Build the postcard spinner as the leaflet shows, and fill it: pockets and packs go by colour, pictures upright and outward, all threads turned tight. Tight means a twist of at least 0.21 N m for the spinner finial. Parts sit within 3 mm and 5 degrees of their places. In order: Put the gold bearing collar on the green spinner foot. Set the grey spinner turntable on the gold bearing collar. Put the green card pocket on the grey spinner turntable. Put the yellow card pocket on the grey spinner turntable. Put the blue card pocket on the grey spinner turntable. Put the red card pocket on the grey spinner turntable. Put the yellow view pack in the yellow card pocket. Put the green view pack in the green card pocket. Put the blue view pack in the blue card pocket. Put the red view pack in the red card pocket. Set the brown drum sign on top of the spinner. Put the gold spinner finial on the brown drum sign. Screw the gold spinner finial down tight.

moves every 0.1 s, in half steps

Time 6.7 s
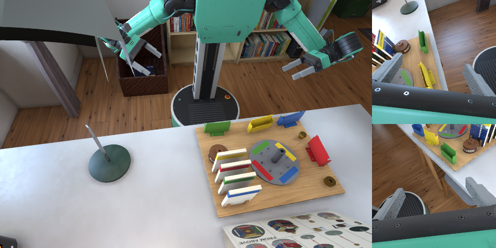C554 R469635426583551476470503405110e404663510 L605632416416552485509540591110e686660488

R500498502 L500498502
B501497499
B502490495
B505480489
B507470483
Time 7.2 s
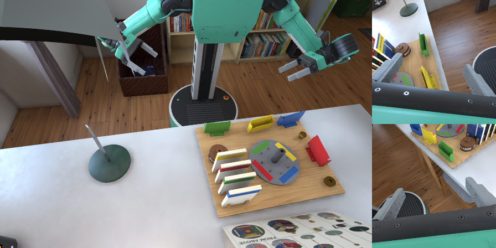C554 R462634425582551474468503405110e400663511 L598632413416552487511540591110e681660485

B509460478
B511452474
B513445471
B513440468
B514435465
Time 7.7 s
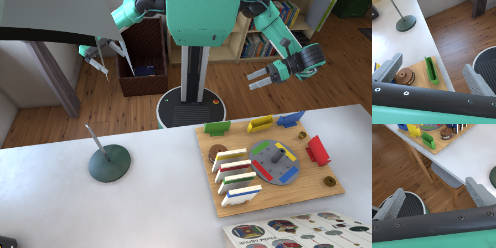C554 R424635425579551466459503409110e373663517 L557632399415552496520540589110e651660463

B514433463
B515432463
B515432463
B514434465
B513439467
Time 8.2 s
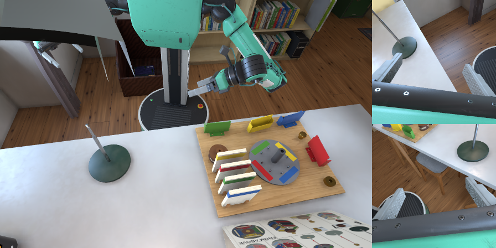C554 R376635432574551456447503415110e338663529 L504632388415553508532540586110e606660439

B512443469
B511450473
B510458477
B508468482
B506477487
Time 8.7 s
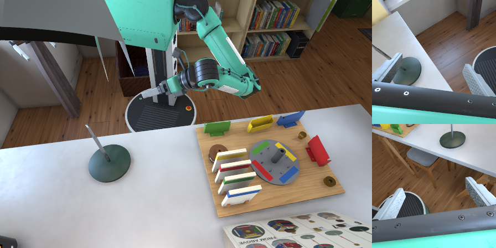C554 R345635440570551449440503420110e314663541 L469632384416553515540540583110e573660426

B503487493
hold
hold
hold
hold
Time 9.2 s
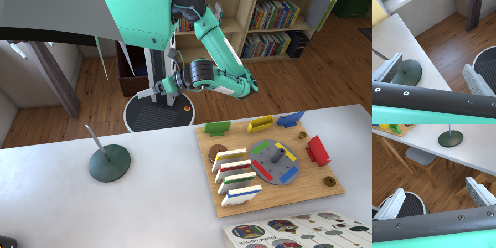C554 R344635440569551449439503421110e311663542 L467632384416552515540540582110e569660424

hold
hold
hold
hold
L503500490496496500500
L506500471490490499500
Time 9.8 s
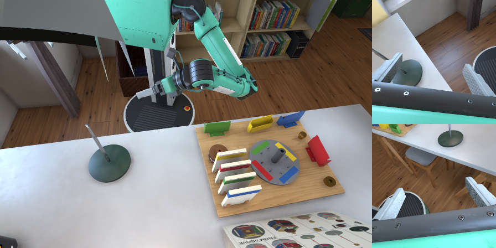C554 R343635440569551449439503421110e311663542 L467632383416553514539541582110e568660424

L511500444482482498500
L516500417471472498500
L524498386461462497500
L533494365453456496500
L547486359445454495500
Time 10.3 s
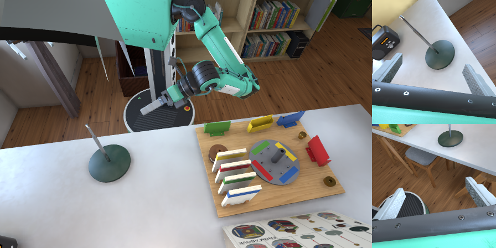C554 R343635440569551449439503421110e311663542 L472632359419553476519562576110e570658424

L561476359440456489500
L572466364436458486500
L581456371433460482500
L586444384431464476500
L590430398426466471500
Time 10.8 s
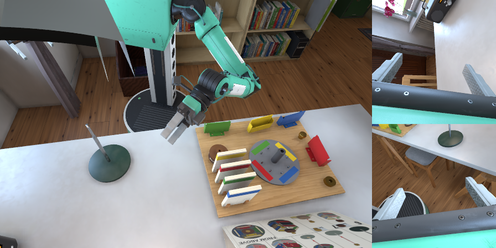C554 R343635440569551449439503421110e311663542 L491622324443533425510593534110e571657424

L586422417425470467500
L581420435427474463500
L572418451430478456500
L564418464432482452500
L550424480433486448500
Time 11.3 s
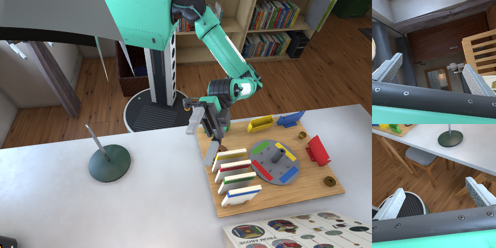C554 R343635440569551449439503421110e311663542 L511601307467493406544587478110e573656425

L535434494437490445500
L522444501442492441500
L515454504446494436500
L507470507449496434500
L500486512455498431500
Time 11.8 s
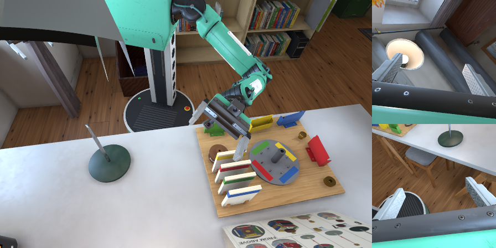C554 R343635440569551449439503421110e311663542 L517588307460465415581530449110e581646427

L497504510459498427500
L497520508464500424500
L499538504470500423500
L506548503474500421500
L516564498480500418500e528416513
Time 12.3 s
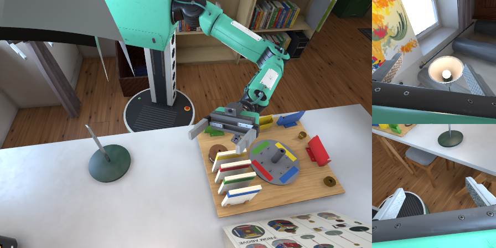C554 R343635440569551449439503421110e311663542 L516595308438477425575455452110e592625431

L530578494486500417500
L543590493492498418500
L561594490496496416500
L579598490499494415500
L596596490503492415500
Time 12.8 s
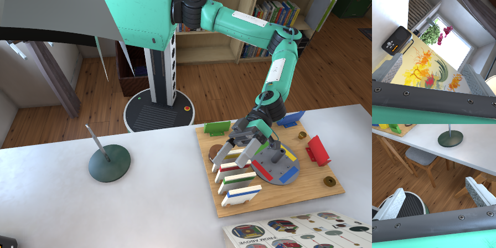C554 R343635440569551449439503421110e311663542 L530618305439520423523412458110e597608434

L612590494510490416500
L627580498514488420500
L638570505515484424500
L642560510515484426500
L645544518518482431500
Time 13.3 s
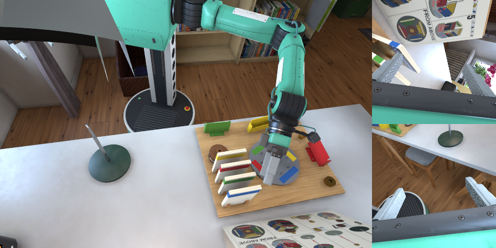C554 R343635440569551449439503421110e311663542 L563639305479561424467422447110e598604437

L650530525520480435500
L651516531522478437500
L650508538523476439500e499492506
L645494546523474441500e501488506
L642480555523472443500
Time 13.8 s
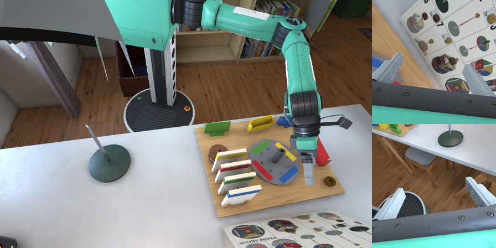C554 R343635440569551449439503421110e311663542 L603644314532573440447461425110e599603440

L639468563523470445500
L631468566522470447460
L610500561519474455460
L585544548516480466460
L550586530510488481475
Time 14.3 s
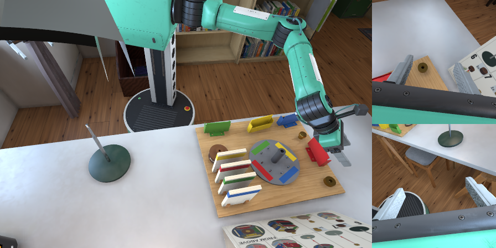C554 R343635441569551449439503421110e311663542 L634643330572560465459497409069e600604442

L520614514503496492500
L505620505
L502612504
L500582504
L500552504e492506481
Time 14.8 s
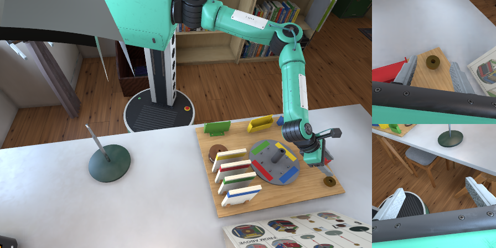C554 R343635440569551449439503421110e311663542 L638672331575557468461500408060e598609437

L498522502
hold
hold
hold
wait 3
L498494502
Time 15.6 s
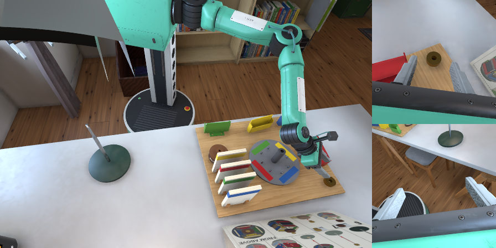C554 R343635440569551449439503421110e311663542 L638675331575558468461500408060e597609436

hold
hold
hold
L508508497
L515522492
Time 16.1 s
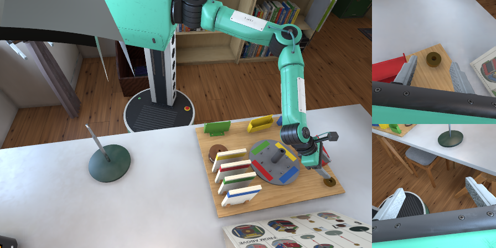C554 R343635441569551449439503421110e311663542 L639676331575558468461500408060e597609435

L526538485
L534548480
L538550481
L534544486
L527534491
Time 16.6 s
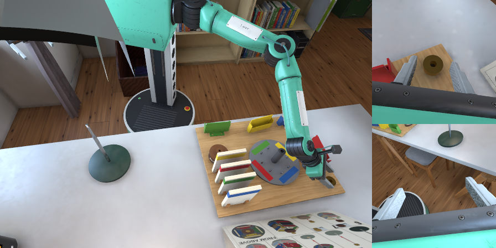C554 R343635440569551449439503421110e311663542 L648689326575558468461500408060e591614426

L519524494
L512514497
L506506499
L502500500
hold
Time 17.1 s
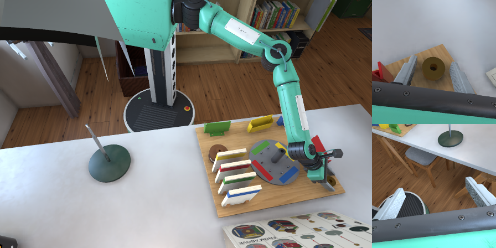C554 R343635440569551449439503421110e311663542 L650692325575558468461500408060e588618423

hold
L498498502500498500460
L498498502500498500460
L498496502500500500460
L500496502500500500463
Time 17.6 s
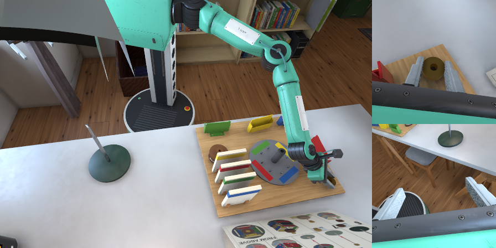C554 R343635440569551449439503421110e311663542 L650692325575558468461500408037e588618423

L500496502
hold
hold
L496480502500502500500
L490462501500504500500
L462440503500514500500
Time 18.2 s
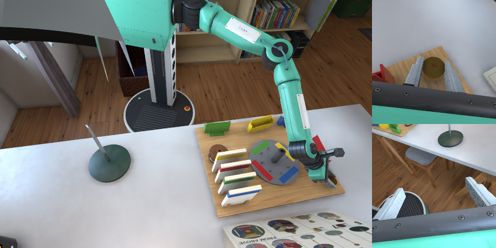C554 R344635440569551449439503421110e311663542 L649689325575558468460500408037e590616424

L430428503500526500500
L404424504500536500500
L389428502500542500500
L383434501500544500500
L377436501500544500500
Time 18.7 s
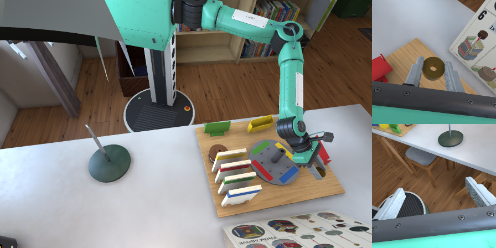C554 R343635440569551449439503421110e311663542 L625671325561558446434500425037e600608442

L375440502500546500500
L373444502500546502500
L372448504500548502500
L372448504500548502500
L370448506500548502500
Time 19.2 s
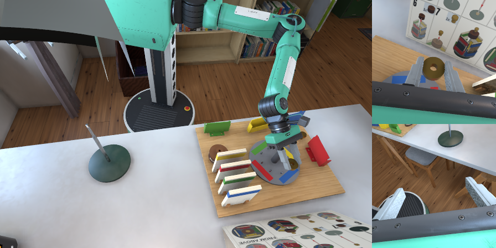C554 R343635440569551449439503421110e311663542 L592657325534558426409500458037e604607452

L366452507500548500500
L366458507500548500500
L364464507500550502500
L362470509500550502500
L362474511500550502500e491494475
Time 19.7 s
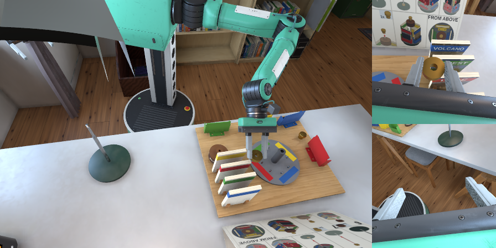C554 R343635440569551449439503421110e311663542 L557646327499558419400500501037e604606452

Re500496502 L362474511500552502500e488488467
L363474513500552502500
L361474513498550500500
L361476515500550500500
L363474515500550502500e471486443
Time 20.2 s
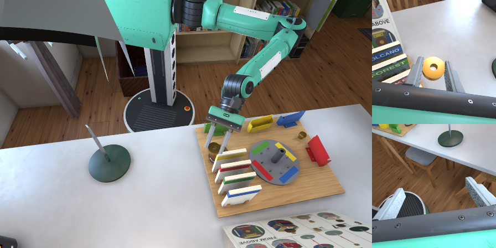C554 R343635440569551449439503421110e311662543 L520640329463558427411500545037e600604441

L365474517500550502500e464482434
L365472517500550500500e459484431
L365474519500550500500e453482427
L366474521500550502500
L368472521500550502500
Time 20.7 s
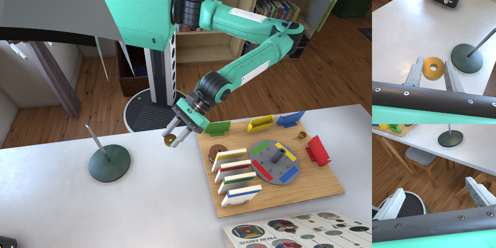C554 R343635440569551449439503421110e311663543 L485634333435558451440500580037e589599423

L370474520500550500500
L372474520500550500500
L382474521498546502500
L392476520498542502500
L421484516500530502500e435502452
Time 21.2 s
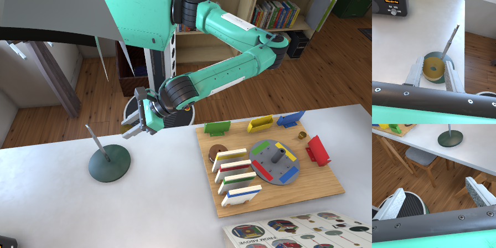C554 R343635440569551449439503421110e311663543 L452628337420558483479500598037e570601403

L453488510500518502500
L483492506500508500500
hold
hold
hold
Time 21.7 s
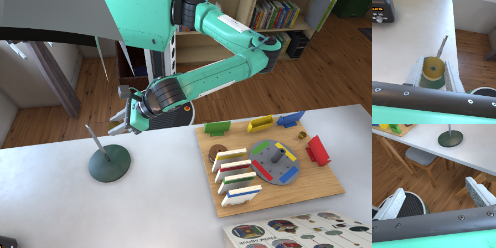C554 R343635441569551449439503421110e311663542 L445627339419558490487500599037e565600400

hold
hold
hold
L504498501
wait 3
L488492503
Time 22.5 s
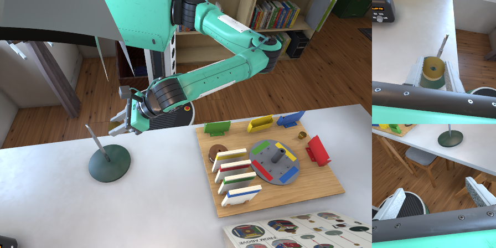C554 R343635440569551449439503421110e311663542 L446627338419558490487500599037e565601400

L472484505
L447472509498500500500
L427466513
L417474514
L421490514
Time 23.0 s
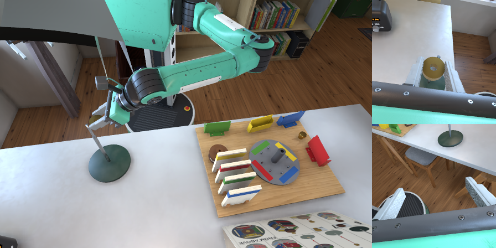C554 R343635440569551449439503421110e311663542 L431621340419558490487500599037e555596394

L443510511
L470522506e472502487
L490528503e491512495
L500532504e496514497
L502546504e500522498
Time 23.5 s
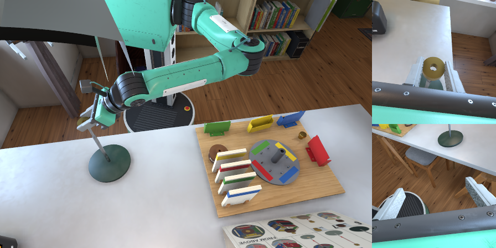C554 R343635440569551449439503421110e311663542 L422627342419558490487500599037e549597391

L502556502e498530496
L502562502e498536496
L502558502e496532497
L502546504e498522498
L502528504
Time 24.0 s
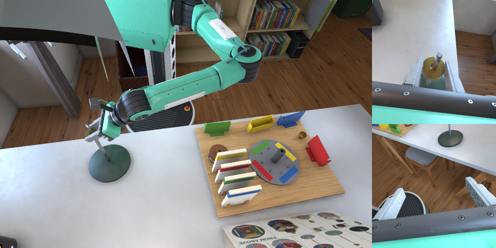C554 R343635440569551449439503421110e311664542 L422642341419558490487500599037e549604391

L502514504
hold
hold
hold
L502504502
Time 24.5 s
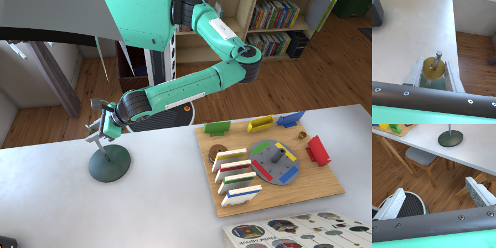C554 R343635441569551449439503421110e311663542 L422642341418557489487501599037e549605391

L502494502502502498500
L504492503
L506492503
L506498503
L502504504
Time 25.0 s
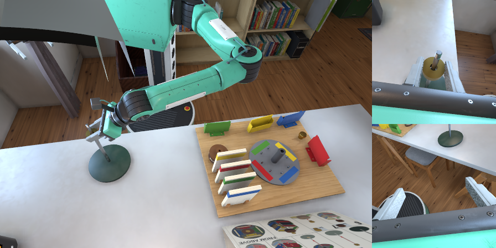C554 R343635441569551449439503421110e311663542 L423642342419558490488500599037e549604391

L502508502
L502506502
L502502502
hold
hold
L502512502
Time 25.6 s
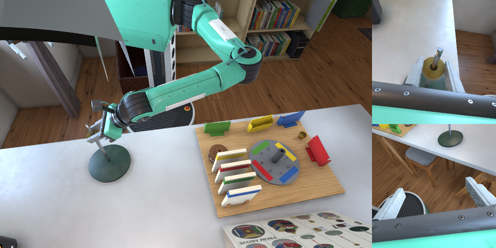C554 R343635440569551449439503421110e311663542 L423643342419558490488500599037e549605391

L502530502
L502556502
L502578502
L502588504
L502590504
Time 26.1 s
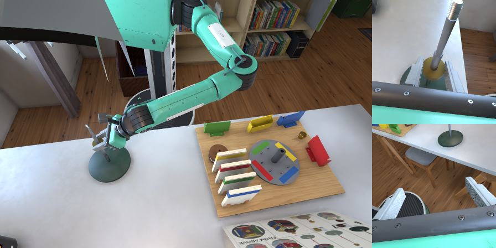C554 R343635440569551449439503421110e311663542 L423660342419558490488500599037e548614391

L502592504e486550500
L502592504e486552502
L502588504e484558504
L503580506e487556506
L501558506e489540505
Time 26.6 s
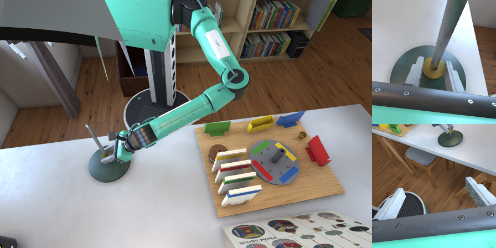C554 R343635440569551449439503421110e311663542 L423683341419557489487501599037e546628392

L501540506e490528503
L501522506e492516501
L501514506e494514501
L501506506e496512502
Le496506500
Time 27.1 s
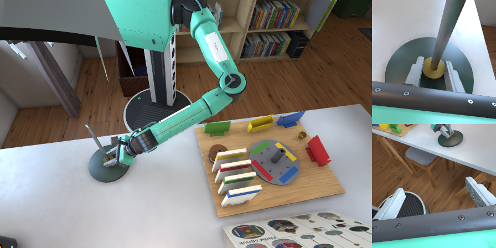C554 R343635441569551449439503421110e311663542 L423690341419557489487501599037e545632393

hold
hold
L502498502500500500500
hold
hold
hold
L502498502500500500500
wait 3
L502498502500500500517
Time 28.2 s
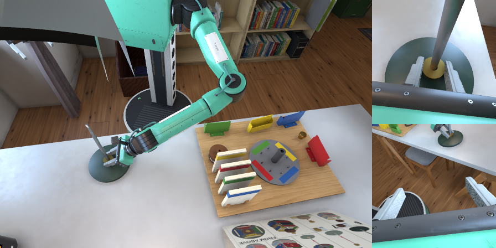C554 R343635440569551449439503421110e311663542 L423690341419557489487502599037e545632393

hold
hold
hold
hold
L506492503502500500500
L517482506504500500500
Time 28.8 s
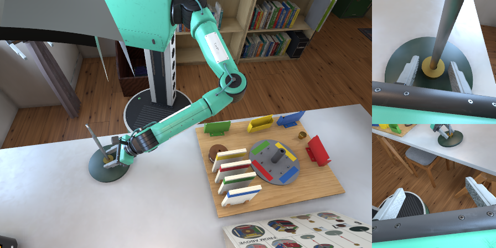C554 R343635440569551449439503421110e311663542 L423689342419557489487501599054e545632393

L535462506
L551440508500500500494
L564428508
L572430509500498500500
L588444507500488500500
